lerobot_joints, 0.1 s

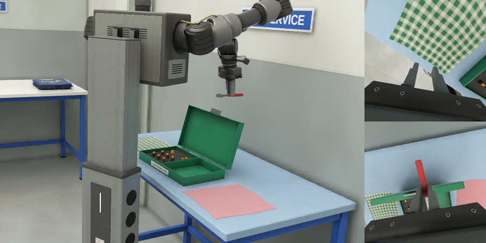R joints 116 30 -118 139 -70 -4 37, 410 -236 345, 16 -7 -99, -40 -92 0, 13. L joints 75 43 -125 127 -58 -35 -16, 306 291 107, 0 0 -100, -6 -100 0, 33. Torso joints 926. Base. Camera -1343 -1088 659, 82 52 -23, 54 -84 5
{"right_j1.pos": 115.8, "right_j2.pos": 30.3, "right_j3.pos": -118.5, "right_j4.pos": 138.8, "right_j5.pos": -69.7, "right_j6.pos": -3.8, "right_j7.pos": 37.3, "right_grip.pos": 12, "left_j1.pos": 75.4, "left_j2.pos": 43.0, "left_j3.pos": -125.0, "left_j4.pos": 127.0, "left_j5.pos": -57.6, "left_j6.pos": -34.5, "left_j7.pos": -16.2, "left_grip.pos": 30, "t1.pos": 926.4, "forward.pos": 0.0, "left.pos": 0.0, "turn_left.pos": 0.0}

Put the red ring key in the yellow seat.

{"right_j1.pos": 116.9, "right_j2.pos": 21.8, "right_j3.pos": -116.7, "right_j4.pos": 141.4, "right_j5.pos": -68.8, "right_j6.pos": -1.2, "right_j7.pos": 58.6, "right_grip.pos": 0, "left_j1.pos": 75.3, "left_j2.pos": 43.0, "left_j3.pos": -125.0, "left_j4.pos": 127.0, "left_j5.pos": -57.6, "left_j6.pos": -34.5, "left_j7.pos": -16.3, "left_grip.pos": 30, "t1.pos": 926.9, "forward.pos": 0.1, "left.pos": -0.1, "turn_left.pos": 0.0}
